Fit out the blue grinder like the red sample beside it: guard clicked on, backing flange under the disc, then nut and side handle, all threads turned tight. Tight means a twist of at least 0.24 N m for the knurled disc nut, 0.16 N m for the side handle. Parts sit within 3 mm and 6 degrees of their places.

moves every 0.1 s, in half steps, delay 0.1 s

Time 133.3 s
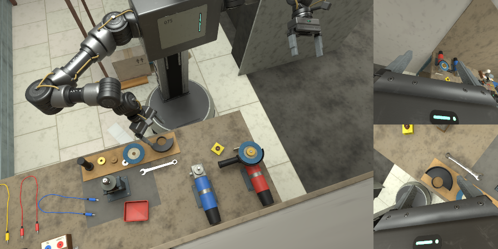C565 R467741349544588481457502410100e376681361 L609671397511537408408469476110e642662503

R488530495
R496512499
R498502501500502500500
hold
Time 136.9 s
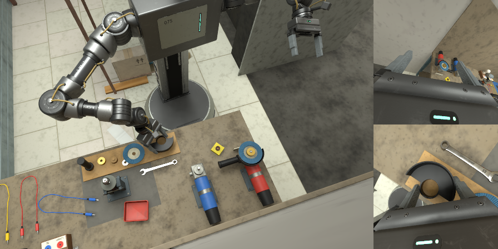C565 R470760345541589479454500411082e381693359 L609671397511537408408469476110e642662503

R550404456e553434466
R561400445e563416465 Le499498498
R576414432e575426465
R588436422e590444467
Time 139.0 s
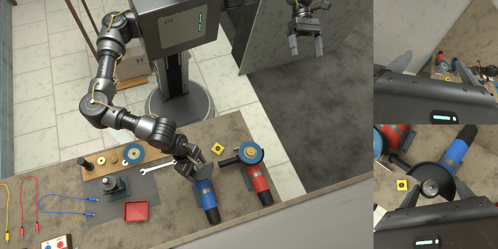C565 R512738308541589480455500411082e427676344 L609671397511537408408469476110e642662503

R500530500
R500526500
R498522501
R498520501
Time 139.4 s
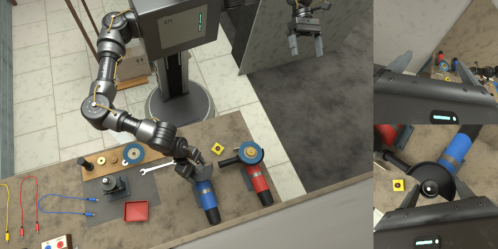C565 R512744308541589480455500411082e427679344 L609671397511537408408469476110e642662503

R500518500
R500520500
R500514500
hold
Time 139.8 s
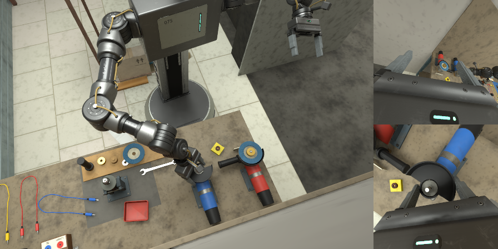C565 R512748308541589480455500411082e427682344 L609671397511537408408469476110e642662503

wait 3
R500512500
R500524500
R498532501
R498540501
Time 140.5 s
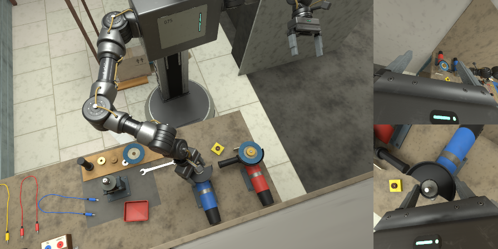C565 R512748308541589479455500411082e427682344 L609671398511537408408469476110e642662503

R498546501
R498550501
hold
R498548501
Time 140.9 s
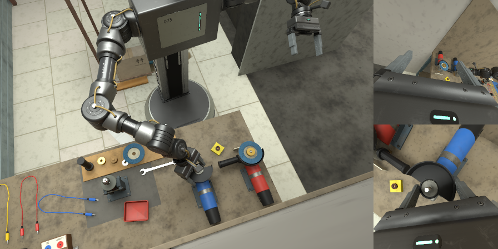C565 R512748308543588479455501411082e426684344 L608671398511537408408469476110e642662503

R498536501
R498522501
R498510501
R498498501
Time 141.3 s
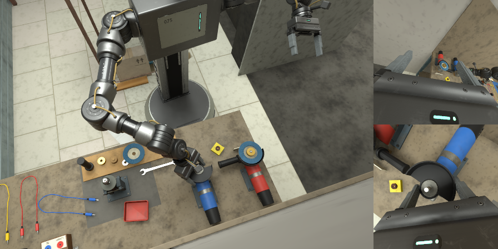C565 R512748308543588479455501411082e426684344 L609671398511537408408469476110e642662503

R500496500
R500496500
hold
hold
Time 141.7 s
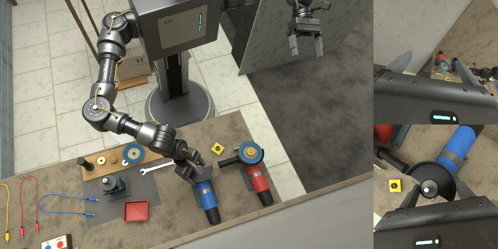C565 R512748308541589480454501411082e427683344 L609671397511537408408469476110e642662503

hold
R500500500500500500500
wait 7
R500502500500500500516
hold
hold
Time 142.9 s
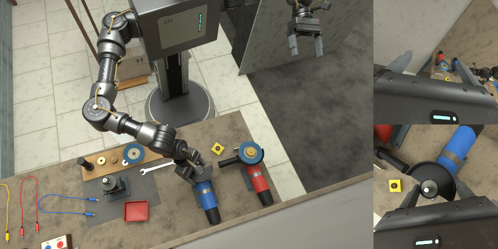C565 R512748308541589480454501411082e427683344 L609671397511537408408469476110e642662503

hold
R498498501
R498478501498500501500
R498458501
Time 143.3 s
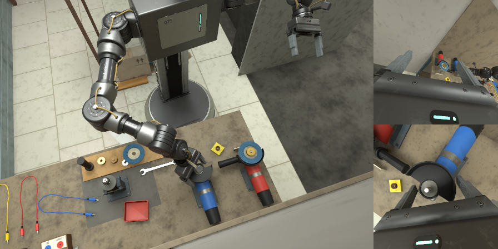C565 R512748308541589480455501411098e427683344 L609671397511537408408469476110e642662503

R495446504501502502500
R484448509503504503500
R458470519504512507500
R429496529507520510503
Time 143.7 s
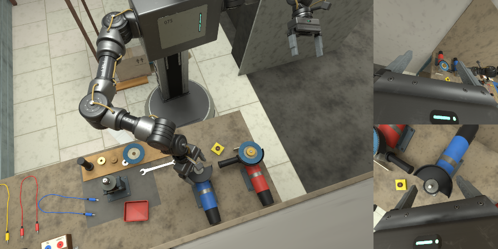C565 R511738309540589479453500412098e426677344 L609671397511537408408469476110e642662503

R400516544511530516500e438466508
R380526552513536517503e433444513
R371528559516538518500e432438518
R368530562516538520503e435442521
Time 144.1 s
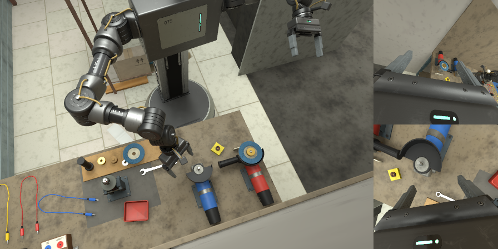C565 R493739316528593478438501422104e415670346 L609671397511537408408469476110e642662503

R367530560516540520500e440450522
R367530560516540520500e442458523
R369528559516538518500e447464526
R370528561516538520503e443478525
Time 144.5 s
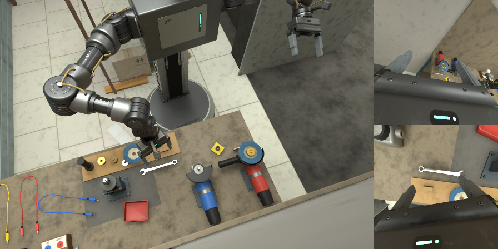C565 R467744328511598483419499442107e402661350 L609671397511537408408469476110e642662503

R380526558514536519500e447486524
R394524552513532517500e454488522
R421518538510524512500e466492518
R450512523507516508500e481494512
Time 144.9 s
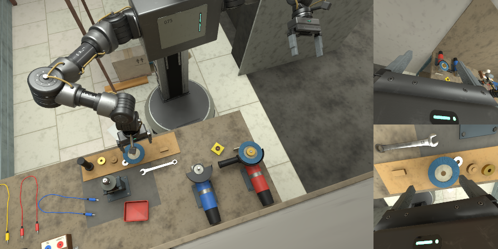C565 R442749340496600492407493463110e391658355 L609671397511537408408469476110e642662503

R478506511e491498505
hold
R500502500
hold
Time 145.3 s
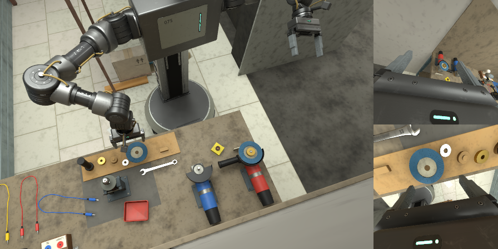C565 R436750343492600495405490469110e388657357 L609671397511537408408469476110e642662503

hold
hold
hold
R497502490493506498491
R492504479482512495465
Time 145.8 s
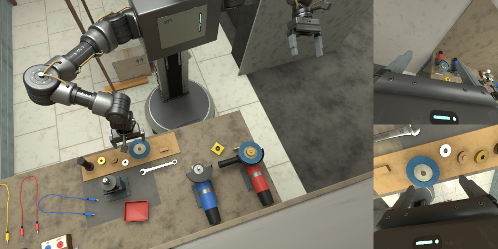C565 R436751343491600495405490469110e388658357 L609671397511537408408469476110e642662503

R486506460466522489500
R480506447456530484460
R478504440451532481460
R477504444454530484460
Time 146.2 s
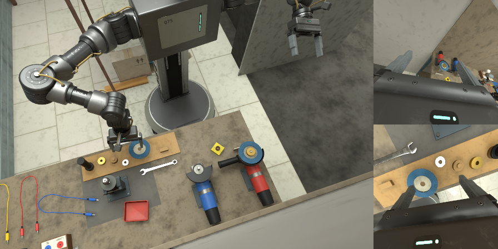C565 R434751336496597476402492485110e382660359 L609671397511537408408469476110e642662503

R484502459463524488500
R490502474477516492460
R497502488489506497460
R499502496496502499472
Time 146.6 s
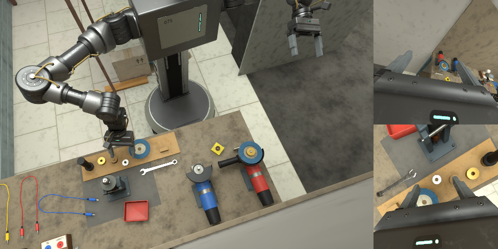C565 R430751327498588453400499503074e377665362 L609671397511537408408469476110e642662503

hold
hold
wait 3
R499514496
R499528490e501508498
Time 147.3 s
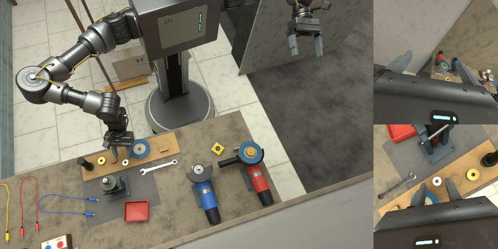C565 R430751327498587451400500504046e377665362 L609671397511537408408469476110e642662503

R500548485e503522495
R501558483e499542496
R499552490
R499536496
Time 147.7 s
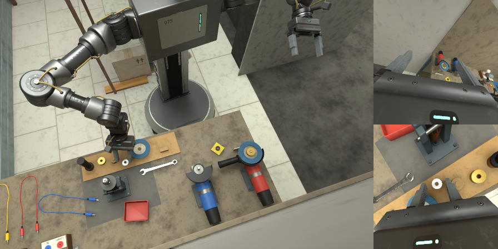C565 R430759324498587451400500504046e377670361 L609671397511537408408469476110e642662503

R500516500
R501506502
hold
R500502500500500500466
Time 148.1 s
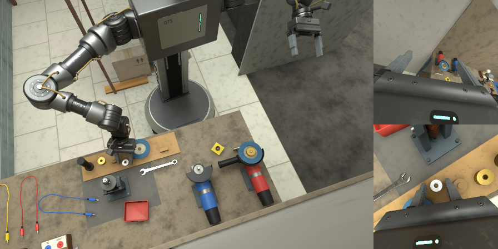C565 R430764324498587451400500504046e377674360 L609671397511537408408469476110e642662503

hold
hold
hold
hold
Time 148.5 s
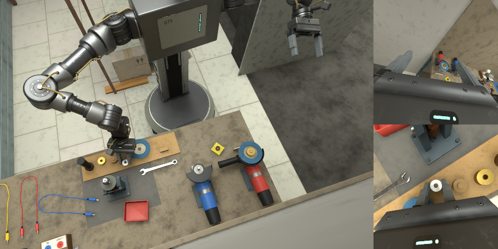C565 R430764324498587451400500504028e377674360 L609671397511537408408469476110e642662503

hold
R500486500
R506466498500498500500
R524448497500494500500
R548436494500490500500
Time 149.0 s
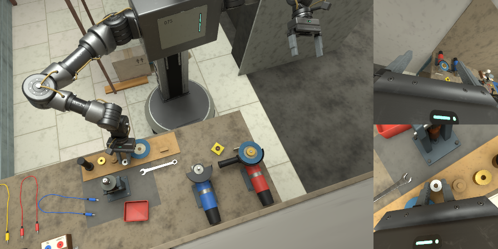C565 R430761323498587451400500503028e377672361 L609671397511537408408469476110e642662503

R572422489500484500500
R590414486500480500500
R602418485500478500500e570434477
R612428484500476500500
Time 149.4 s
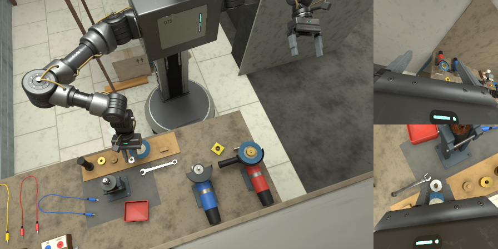C565 R443745322503587451400500493028e385663357 L609671397511537408408469476110e642662503

R623446480500472500500
R630468481500472500500
R634486480500472500500
R634496482499472498500e598490480
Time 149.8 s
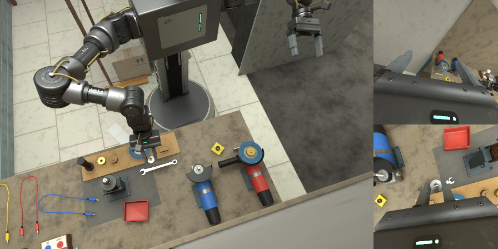C565 R467734318512587453403500475028e402654352 L609671397511537408408469476110e642662503

R636500481499472498500e601498483
R634502482499472498500e596506486
R624510482499474498500e591512490
R608518485498476499500
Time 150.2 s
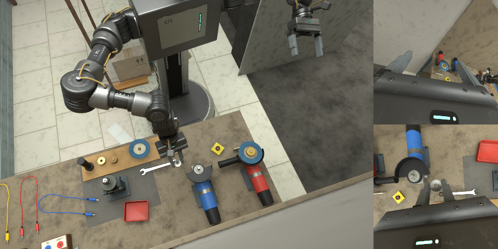C565 R494733314521588456410500457028e422654348 L609671397512537408408469476110e642662503

R580518489498482499500
R550512492499490498500
R522506496500496500500
R506504498500498500500
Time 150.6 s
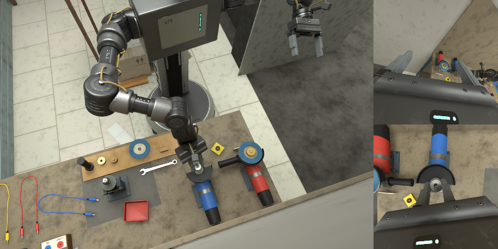C565 R512736312526587459416500446028e436657347 L609671397511537408408469476110e642662503

hold
hold
hold
hold
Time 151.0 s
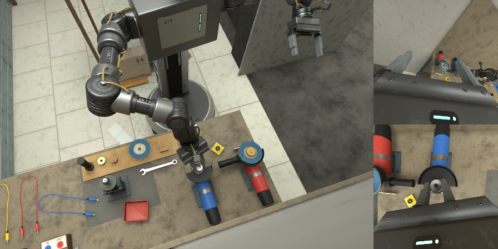C565 R513736311527587459416500445028e436657347 L609671397511537408408469476110e642662503

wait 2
R498504501
R498506501
R501510502
R500512500
R500514500
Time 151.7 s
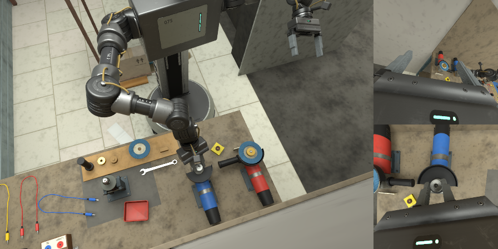C565 R513737312527587459416500445028e436658347 L609671397511537408408469476110e642662503

R500514500
hold
hold
hold
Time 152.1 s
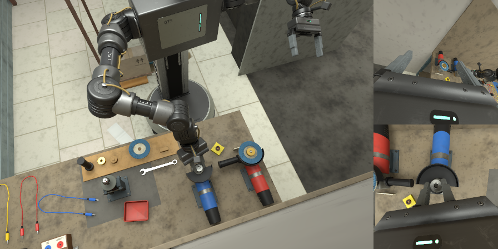C565 R513739312527587459416500445028e437659347 L609671397511537408408469476110e642662503

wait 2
R500510500
R500518500
R500524500
R500522500
R498518501
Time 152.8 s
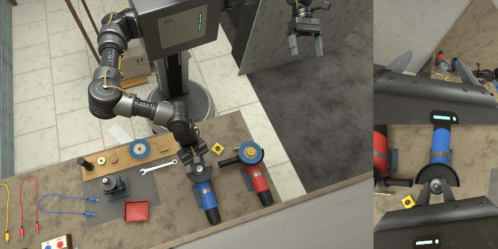C565 R513742312527587459416500445028e437661346 L609671397511537408408469476110e642662503

R498514501
R500510500
R500506500500500500516
hold
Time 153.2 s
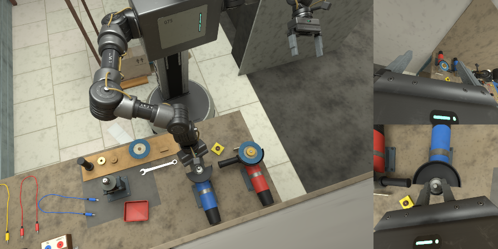C565 R512744312527587459416500445028e437663346 L609671397511537408408469476110e642662503

hold
hold
hold
hold
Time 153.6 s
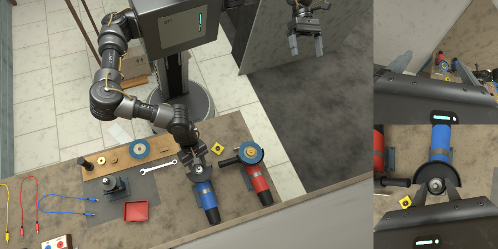C565 R513745312527587459416500445044e437663346 L609671397511537408408469476110e642662503

R500498500
R500486500
R497476503500502500500
R480478510502506501500
R459492523507514502503
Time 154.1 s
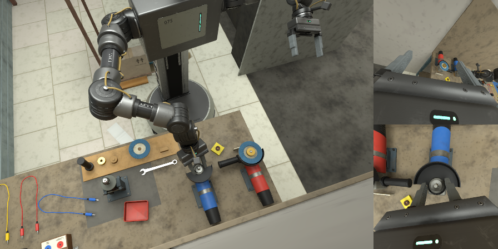C565 R512742312527587459416500445044e437661346 L609671397511537408408469476110e642662503

R428506538513524502500
R401518554518532505516e444488502
R384524561523538506500e437486504
R378526567523542506522
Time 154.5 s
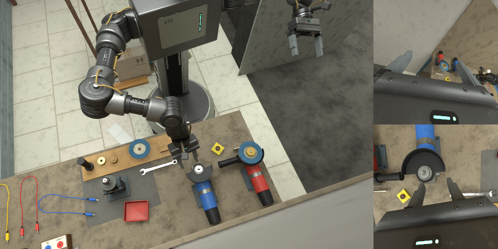C565 R499742319519591463409502459060e429659346 L609671397511537408408469476110e642662503

R376526568523542506500e429492508
R377526570525542507529e433480513
R377526570525542507500e430484516
R379524571525542507514
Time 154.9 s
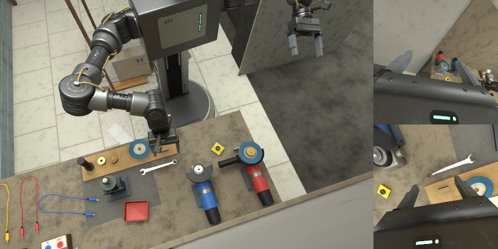C565 R475746332507596473401503486096e415657348 L609671397511537408408469476110e642662503

R384524567523540506500
R397522559521536506500
R424516545516526506500
R450512529509516504500
